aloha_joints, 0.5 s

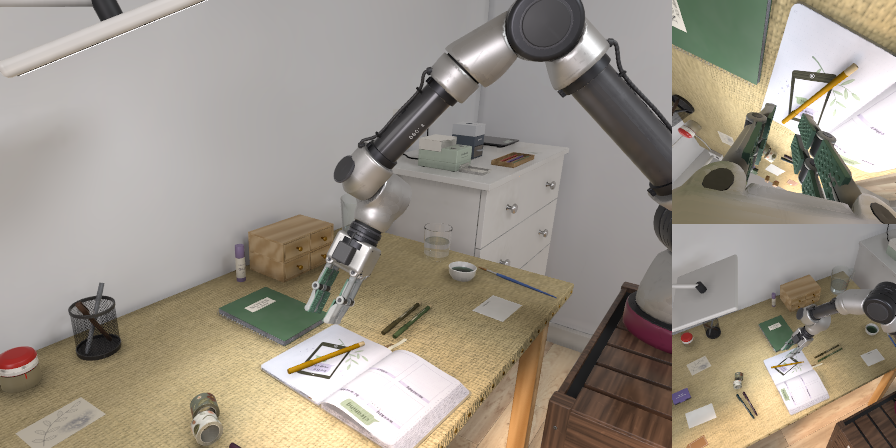R joints -26 39 101 55 28 64, 793 245 102, 16 51 -84, -98 -3 -21, 32. Camera 249 882 563, 60 -73 -33, -77 -64 1
[-0.459, 0.673, 1.756, 0.963, 0.491, 1.119, 0.29]

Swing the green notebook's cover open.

[-0.315, 0.682, 1.688, 0.851, 0.547, 0.413, 0.29]
